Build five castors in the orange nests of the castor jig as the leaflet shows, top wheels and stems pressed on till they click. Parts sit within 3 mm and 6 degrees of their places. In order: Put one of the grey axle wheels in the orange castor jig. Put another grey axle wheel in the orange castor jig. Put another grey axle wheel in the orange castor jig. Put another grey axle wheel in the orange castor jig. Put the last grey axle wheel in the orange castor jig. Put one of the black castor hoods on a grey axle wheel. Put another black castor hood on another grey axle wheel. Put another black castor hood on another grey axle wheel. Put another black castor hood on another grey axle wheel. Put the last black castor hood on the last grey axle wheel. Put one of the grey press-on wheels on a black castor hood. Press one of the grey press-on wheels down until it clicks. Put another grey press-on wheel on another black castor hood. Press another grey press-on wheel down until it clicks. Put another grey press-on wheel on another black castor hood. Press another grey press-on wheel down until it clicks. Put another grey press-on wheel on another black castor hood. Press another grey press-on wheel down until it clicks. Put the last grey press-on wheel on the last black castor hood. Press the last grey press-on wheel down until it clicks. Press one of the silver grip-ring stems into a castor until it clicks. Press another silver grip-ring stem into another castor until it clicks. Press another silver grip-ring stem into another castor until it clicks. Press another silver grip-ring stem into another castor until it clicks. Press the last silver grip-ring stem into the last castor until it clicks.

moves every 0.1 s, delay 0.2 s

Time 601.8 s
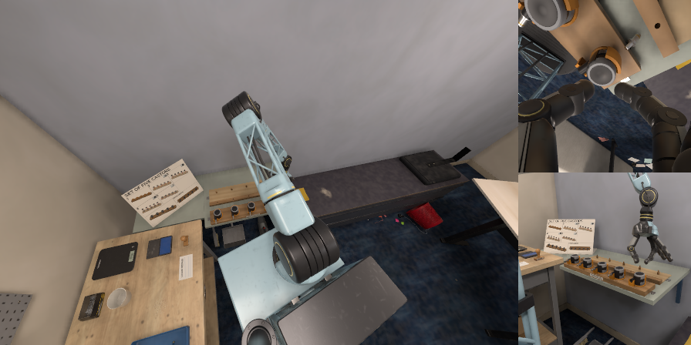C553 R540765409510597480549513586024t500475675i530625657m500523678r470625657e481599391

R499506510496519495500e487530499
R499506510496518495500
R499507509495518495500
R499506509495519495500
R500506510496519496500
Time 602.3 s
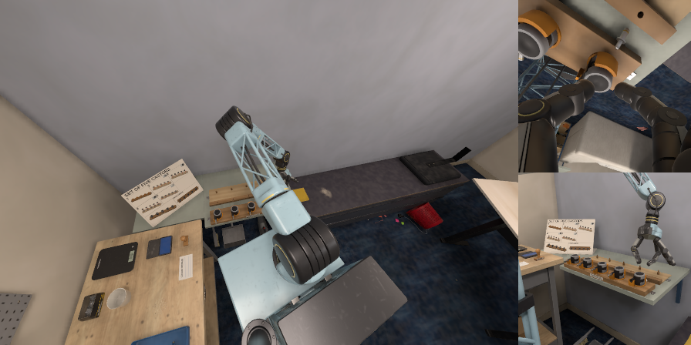C553 R539768413510595469575513564024t500475675i530625657m500523678r470625657e473613390

R500507510496518496500
R501508510496518495500
R499510510496519495500
R499513510496519496500
R500520507497514497500e510529504
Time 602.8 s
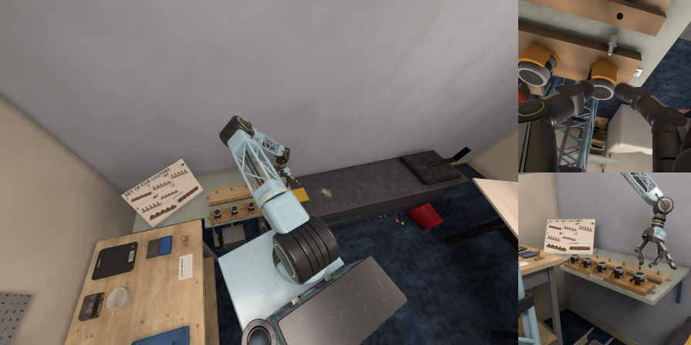C553 R539771418506591459593510535024t500475675i530625657m500523678r470625657e475625392

R501527504498508498500
R499523501499504499500
R499511500
hold
hold
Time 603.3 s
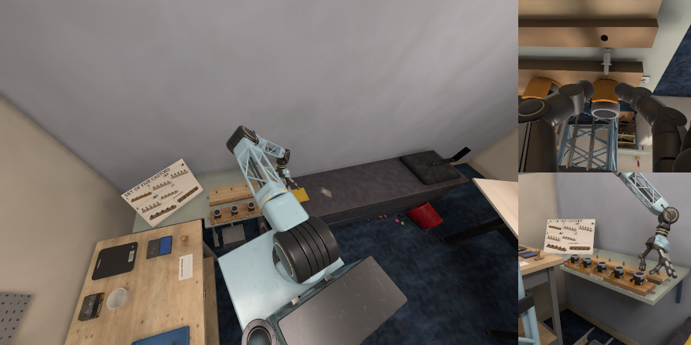C553 R538781421502588453599506514024t500475675i530625657m500523678r470625657e480639394

hold
R500510498501500501500
R500519497502499501500
R500524496
R499520498
